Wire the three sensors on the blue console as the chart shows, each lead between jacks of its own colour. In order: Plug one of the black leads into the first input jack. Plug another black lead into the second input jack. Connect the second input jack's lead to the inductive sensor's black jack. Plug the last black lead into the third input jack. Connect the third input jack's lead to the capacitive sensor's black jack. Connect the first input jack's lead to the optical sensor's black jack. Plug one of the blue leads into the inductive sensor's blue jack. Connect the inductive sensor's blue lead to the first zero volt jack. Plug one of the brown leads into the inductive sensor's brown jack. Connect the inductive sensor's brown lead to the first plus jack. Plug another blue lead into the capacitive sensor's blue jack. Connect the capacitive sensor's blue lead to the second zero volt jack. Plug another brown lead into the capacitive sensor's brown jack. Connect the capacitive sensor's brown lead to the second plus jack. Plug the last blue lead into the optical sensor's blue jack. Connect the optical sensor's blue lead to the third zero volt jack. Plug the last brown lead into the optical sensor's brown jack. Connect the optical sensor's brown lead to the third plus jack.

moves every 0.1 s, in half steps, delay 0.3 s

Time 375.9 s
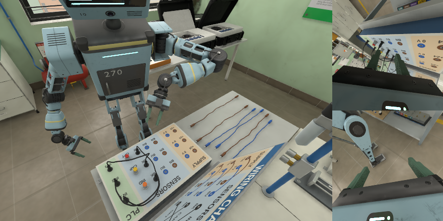C543 R364757414569573499494504400110e339645441 L493636375473565429595531491040e578586445

B492535487
B492533487
B492531488
B493528489
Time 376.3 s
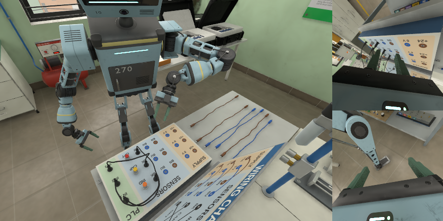C543 R375756427568573496489504401110e351645455 L503635382470565430594531487040e590586449

B494524491
B495520492
B497515494
B498511496
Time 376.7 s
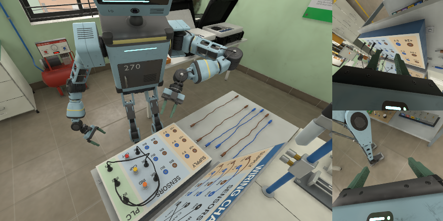C543 R384756437568573493486504401110e361645465 L510635388467565431594531484040e599586451

B498506498
hold
hold
hold
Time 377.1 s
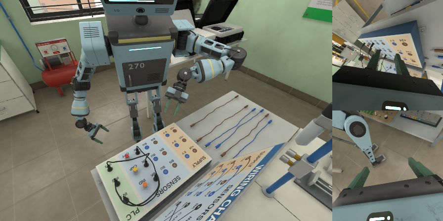C543 R387757440568573493485504401110e365645469 L513636389466565432594531483040e603586452

hold
hold
hold
hold
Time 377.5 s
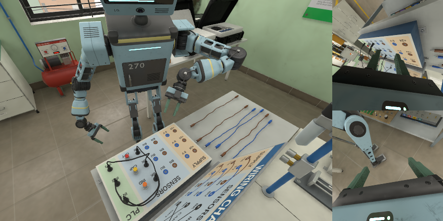C543 R387757441568573493485505401110e365645469 L513635390466565432594530483040e603586452

L514500505505494508500
L533500512509486519500
L549500512516478529500
L555502510521474537500
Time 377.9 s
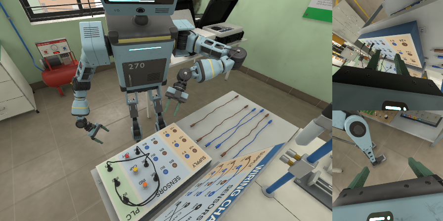C543 R387757441568573493485505401110e365645469 L513635390466565432594531483040e603586452

L558506502525470542500
L558508492527466544500
L555508484529464544500e515490543
L549510478529466544500e510488529
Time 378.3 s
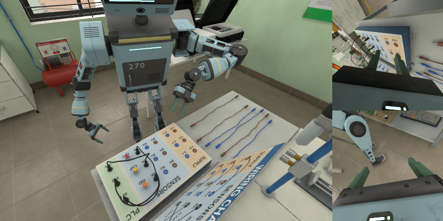C543 R387757441568573493485504401110e365645469 L524636392462565434585553504040e609587465

L546512475529466544500e505492518
L544512473531464544500
L540510471531466542500
L538508471533466540500
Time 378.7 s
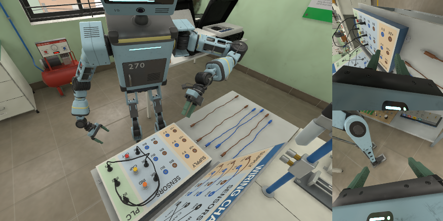C543 R387757441568573493485504401110e365645469 L537638388456566439553574541040e613585476

L538512471535466540500
L538512471535466542500
L540512469535464540500
L540512469537464537500
